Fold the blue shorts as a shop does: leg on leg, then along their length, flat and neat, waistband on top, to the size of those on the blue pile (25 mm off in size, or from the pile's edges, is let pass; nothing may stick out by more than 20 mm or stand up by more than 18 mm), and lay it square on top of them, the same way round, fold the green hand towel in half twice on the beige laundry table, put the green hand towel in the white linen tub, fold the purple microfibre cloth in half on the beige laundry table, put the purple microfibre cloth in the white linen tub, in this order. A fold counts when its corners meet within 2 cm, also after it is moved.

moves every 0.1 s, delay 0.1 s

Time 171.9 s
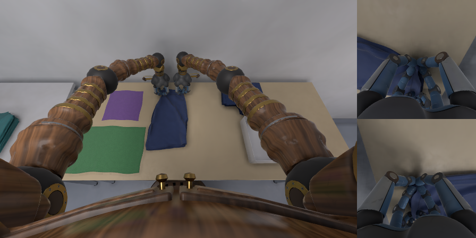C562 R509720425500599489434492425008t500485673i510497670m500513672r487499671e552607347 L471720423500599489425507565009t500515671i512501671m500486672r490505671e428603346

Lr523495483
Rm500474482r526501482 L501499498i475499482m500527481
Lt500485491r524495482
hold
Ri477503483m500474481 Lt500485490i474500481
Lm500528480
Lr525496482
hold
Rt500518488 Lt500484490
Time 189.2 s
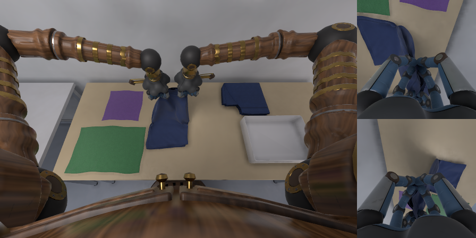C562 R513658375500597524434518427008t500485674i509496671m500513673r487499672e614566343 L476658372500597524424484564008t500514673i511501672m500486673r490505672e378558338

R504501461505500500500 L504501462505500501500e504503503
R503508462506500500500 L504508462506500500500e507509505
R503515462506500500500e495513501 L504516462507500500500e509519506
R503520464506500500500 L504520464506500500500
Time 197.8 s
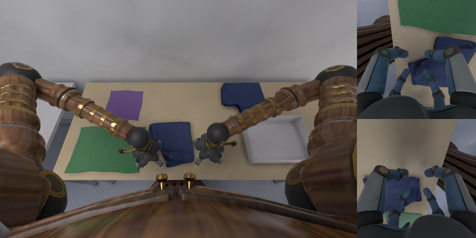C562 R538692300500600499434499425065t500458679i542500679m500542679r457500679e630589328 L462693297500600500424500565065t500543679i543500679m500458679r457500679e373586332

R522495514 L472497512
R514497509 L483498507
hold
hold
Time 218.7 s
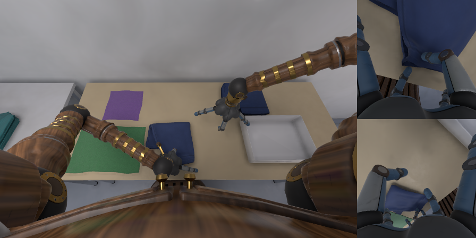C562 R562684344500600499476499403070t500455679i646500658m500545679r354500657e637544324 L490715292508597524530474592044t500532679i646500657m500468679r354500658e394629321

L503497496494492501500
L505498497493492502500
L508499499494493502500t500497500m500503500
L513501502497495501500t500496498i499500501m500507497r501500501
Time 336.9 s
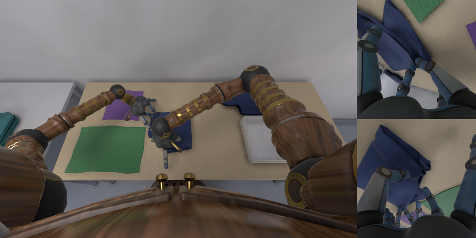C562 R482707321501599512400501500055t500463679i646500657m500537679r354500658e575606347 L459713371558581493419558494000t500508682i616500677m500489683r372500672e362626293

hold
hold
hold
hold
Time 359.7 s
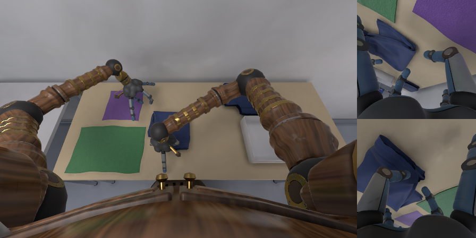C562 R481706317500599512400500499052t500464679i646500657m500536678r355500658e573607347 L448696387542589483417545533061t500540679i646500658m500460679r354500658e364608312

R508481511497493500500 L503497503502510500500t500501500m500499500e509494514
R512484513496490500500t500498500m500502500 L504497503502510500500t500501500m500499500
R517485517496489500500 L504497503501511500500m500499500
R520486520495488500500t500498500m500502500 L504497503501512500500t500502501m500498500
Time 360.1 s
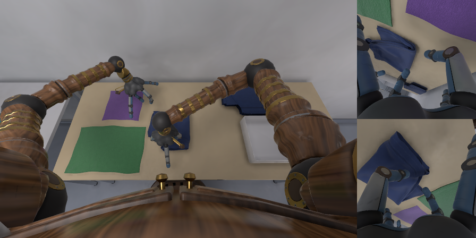C562 R484697322499600508401500490057t500461679i646500657m500539678r355500658e579598349 L449695388539590479424544547064t500542679i646500658m500458679r354500658e367606317

R523487523495488500500 L504497503501512500500
R525488525495488500500t500498500m500503500e530472500 L503497503501513500500t500502500m500498500
R527489527495488500500t500498500e528471499 L503497503502513500500
R526491528495487500500t500497500m500503500 L504496503502513500500t500502500m500498500
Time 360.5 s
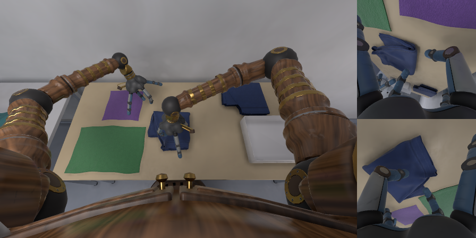C562 R494691332498600500404498471062t500459679i646500657m500541679r355500658e592587350 L449695390535590473435544561068t500544679i646500658m500456679r354500658e372605322

R524493528495487500500 L504497503502513500500t500501500
R521495528495487501500t500498500m500502500 L504497504501513500500t500501500
R518498528496487502500 L504497504501513500500t500501500e516492516
R515500527497487504500t500498500m500502500 L505496503502514500500t500502500m500498500
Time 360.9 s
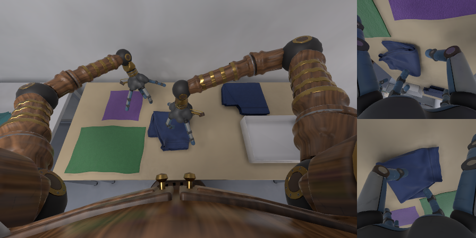C562 R504688344498600492412494453067t500456679i646500657m500544679r355500658e602578348 L450693391529590468449543574071t500545679i646500658m500455679r354500658e377603327

R513500527497487505500 L504496503502513500500
R513500527497487505500t500498500m500502500e511500495 L504497503501513500500t500502500m500498500
R512499527497487506500e508500496 L503497503501514500500
R512499527497487506500t500498500m500502500 L503497503502514500500t500501500m500498500
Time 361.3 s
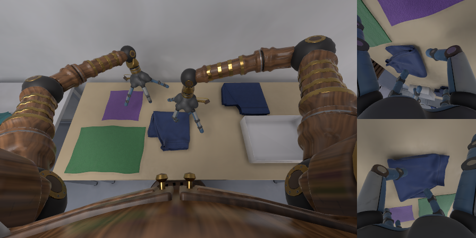C562 R510688356493599486424486436071t500454679i646500657m500546679r355500658e608576345 L452692393523591465466542584075t500547679i646500658m500453679r354500658e382600332

R512500527497487505500 L504497503502513500500t500501500
R511500527497488505500t500498500m500502500 L504497504502512500500t500501500
R509500528498488506500 L504496503502513500500t500501500
R508500527498488505500t500498500m500502500e494510501 L503496503501513500500t500502500m500499500
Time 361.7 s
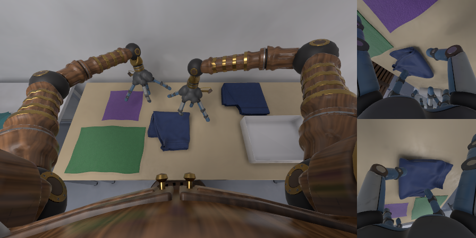C562 R515688368488597479440476424076t500452679i646500657m500548679r355500658e610579343 L453692395516592463484539591078t500549679i646500658m500451679r354500658e387598336

R507500525498488505500e489509504 L503497503501512500500
R506500526498489505500t500498500m500502500e489511503 L503498502502512500500m500498500
R506501525498489505500r498500498e485511505 L502498502502511500500
R505500526498490504500t500498500m500502500r498497498 L503497501501512500500t500501500
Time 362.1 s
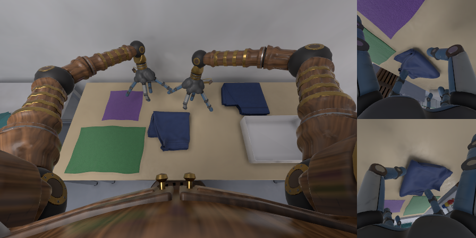C562 R518689380485595472457468415080t500450679i646500657m500550679r357502660e608583343 L454690397509592463502537593081t500550679i646500658m500450679r354503657e392596339

R503499526498492504500t500499500r497496497 L504497499501513500500r500496501
R502500526498493504500t500499500m500502500r494495495 L505498498501513500500t500501500m500499500r500491501
R502500526498495503500r491491492 L505498497501514499500t500501500r500487501e512495507
R501499525498498502500r488487491 L504499496501515499500r499485500
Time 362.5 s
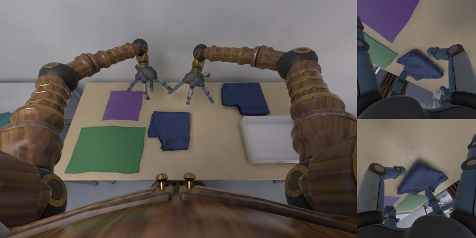C562 R520689390484592465478462410083t500448679i646500657m500552679r367512667e602587345 L455689399504593463512536592083t500551679i646500658m500449679r355511658e396595341

R500498518499502501500r486483489 L503500494501514499500r498482499
Rr483480486 Lr498480499
Rr480478484 Lr500478501
Rr479477482 Lr498477498
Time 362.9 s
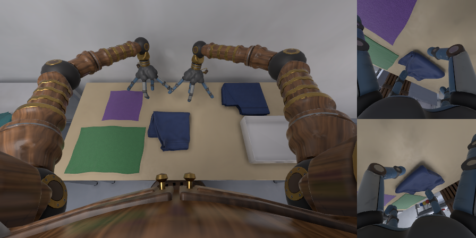C562 R520690394485591462490460409084t500448679i646500657m500552679r369517668e596589347 L455689401503593463516537592084t500552679i646500658m500448679r356513658e398593342

Rt500501500m500499500r481478484 L504501490502511499500r498476498
R501498507499508498500r485482488 L503501490502510499500r496476496
R501498507499506498500t500500501r484481487 L502501490501508499500t500499500m500501500r496476496
R501498506499505499500t500501500r487484490 L502501491501506499500r496477495
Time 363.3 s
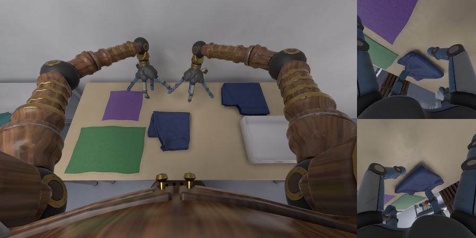C562 R520690394486592462492461408083t500449679i646500657m500552679r367515667e596588347 L454689401503593463513536592084t500552679i646500658m500448679r356508659e397593342

R501499505499504498500r487484489e489500503 L502501491501505498500m500502499r497487497
R500499503499503498500m500499500r490488493e488499504 L503501491501504498500t500499500
R499500501499502498500t500501500m500498500r488485490 L502501492501503498500m500502499r498496498
R499500500500500498500t500504499i499500501m500495499r490489492 L502501493501501499500t500498500m500501500
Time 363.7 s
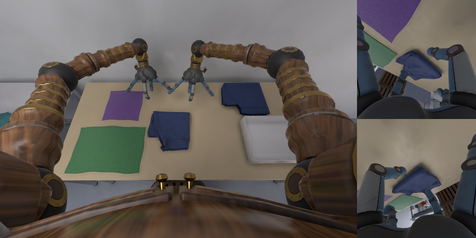C562 R521689395488592462499461408082t500449679i646500657m500551679r364511666e594587348 L454689399506593463507537593081t500551679i646500658m500450679r355500659e395594341

R499500498500498498500t500502500i499500500m500498500r490491492 L502501494500499499500m500499500r498498498
R499501496500497499500t500504499i499500501m500494499r494495495 L502501494500497499500t500496499i499500501m500505499r499500499
R499502495500496499500t500500501i501500499m500500501r495497496 L501502494500495499500t500498500i501500500m500501501r498501498
R499502494500494499500t500503499i502500498m500496499r499499499 L500502495500494500500t500496499i499500501m500505499r499501499e499502498
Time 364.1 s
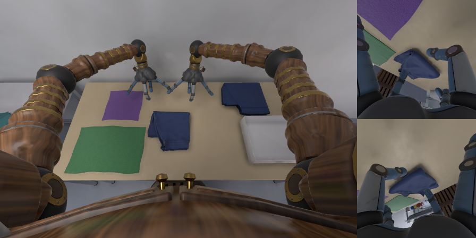C562 R521690394492592461505462408075t500453678i643500660m500547678r356501660e593587348 L455690398509592463501537593078t500549679i646500658m500451678r356499659e393596339

R500502493500493499500t500499500i502500498m500501500r498500498 L500502495500493500500t500499500i500501500m500500501r499500499e499501499
R500502492500494500500t500500501i503500497r499500499 L501503495500494500500t500497499i499500500m500505499r500500501
R500503492501495500500t500501501i503500497m500500501 L501504494500496500500t500499501i502500498m500501501r499500499
R499505490501496500500t500504499i502500498m500494499r501500501 L504506491500497500500t500497500i502500498m500505499r501500501
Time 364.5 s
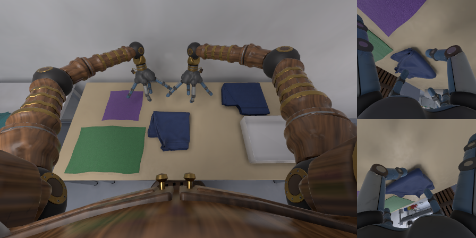C562 R521691392496592461514462409073t500453679i643500661m500546678r354500658e591588349 L455692396513592464492537592072t500546678i644500660m500454679r355500658e390597338

R497508488t500502500i503500497m500499501r501500500e496503500 L506508488t500500501m500501500r499500500
R495511486t500503499m500496499 L509510485t500497499m500504499r500500501
R493512484t500509497i501500499m500489496r505500504 L511511483t500498500m500501501r500500499
R493513482t500501500i504500496m500499500r498500499 L512513482t500496499m500504499r501500501
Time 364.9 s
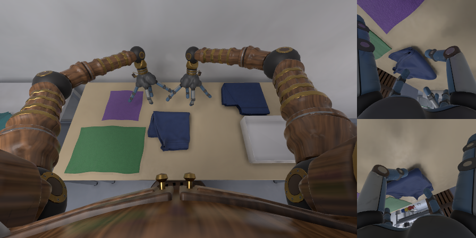C562 R519695388497592461517462409067t500456678i642500661m500544679r356500658e592589349 L457696392514592464489537592066t500544679i642500661m500458678r354500658e388600336

R493513483t500505499i502500498m500492498r501500501 L511513482t500499501m500500501r499500499
R492513483t500497502i505500495m500503502r498500498 L511513482t500497499m500504499r500500501
R493512485t500503499i504500496m500495499r501500500 L511511484t500493498i499500500m500511497r505500504e504507499
R497507491t500498501i503500497m500504502r498500498 L507506490t500501500i505500496m500499500r499500499
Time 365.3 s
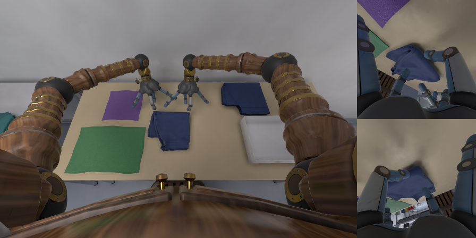C562 R516701381497592461517462409055t500461677i640500663m500537677r356500659e592593347 L462702384514592464489537592061t500540679i642500661m500460678r355500659e387604333

Lt500503501i505500496
R500499499i503500497r498500499 Li505500496
Rt500499501i504500497 Li503500497
hold
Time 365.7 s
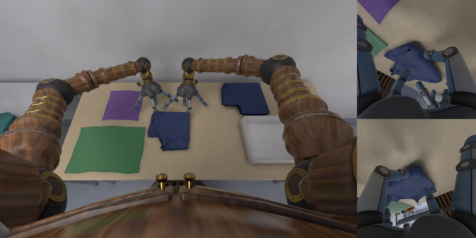C562 R515703378497592461517462409060t500460678i638500665m500540679r354500657e592594347 L464703382514592464489537592061t500540678i645500659m500460678r355500658e387605333

Ri505500495 Li502500498
R501501498501500500500i505500496 L501501498501500500500
R500503496502501500500i505500496e498499501 L502504496503500500500i504500496
R500506495504501500500i505500496 L502506494504500501500t500499500i502500498m500502500
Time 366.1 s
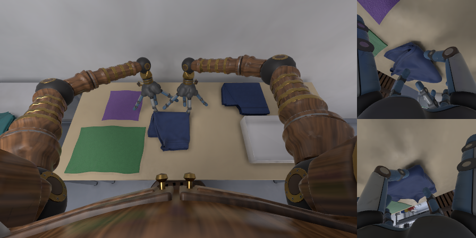C562 R515704378497592462517463409061t500459679i640500663m500540679r354500657e592594347 L464704382514593465489537592062t500541679i644500660m500459678r354500658e387605333

R500507494505500500500i504500496 L502507494504500502500t500495498i500500499m500507498r503500502
R500509494505500500500 L502509494504500502500t500499500i503500498m500502500r500500499
R500510495505500500500i502500498 L502510493505499501500t500501501i503500497m500498501
R501511495505501500500t500501500i504500496m500499500 L501511494505499501500i505500496
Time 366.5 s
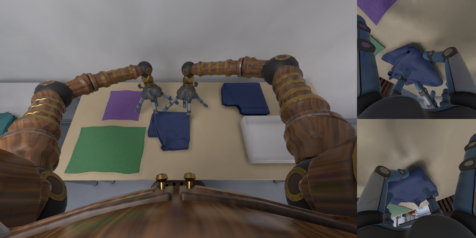C562 R514707377497595468516469406061t500459679i643500660m500540679r354500657e594594346 L464708380512595470489531594055t500538678i642500662m500464677r357500659e386606331

R500511494505501501500 L501511495505500501500m500498501r499500500
R500512495504500501500 L501512495504500501500
R500512495 L501512495r500500501e503504500
R501512496i505500496 L501511496
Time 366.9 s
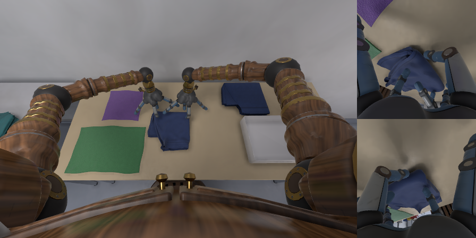C562 R514713375497597474516475404059t500460679i643500660m500539679r354500657e596596345 L465713378511597477488524596060t500540679i646500657m500460679r354500657e384609329

R501511497e494506500 L500510497
R501508497t500502499i502500498m500498499 L500508497t500498499i499500500m500503499
R500503497t500508497i498500502m500489496r503500502 L500504497t500492497i496500504m500511496r501500501
R500500496499500500500t500505500i499500500m500496501r501500500 L501500497499500500500t500496500i501500500m500505500r498500498
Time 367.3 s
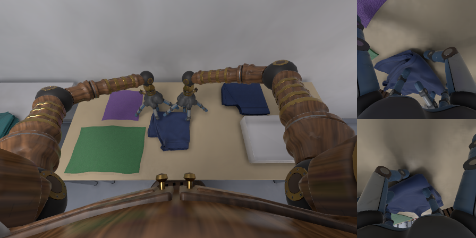C562 R514718374497597474516475404058t500461679i646500657m500539678r354500657e595598345 L465718377511597477488524596059t500539679i646500658m500461679r356500659e385610328

R501500496t500499501m500502501r499500499 L501499496t500494498i498500502m500510497r500500499
R501500497499500499500t500506498i499500501m500491497r501500501 L501500497499500500500t500487494i496500504m500520491r503500503
R501500497498500499500t500520491i498500501m500473486r505500505 L501500496498500500500t500476487i492500506m500534480r506500505
R500500496t500528485i495500504m500462477r508500506 Lt500478488i492500506m500531481r507500505
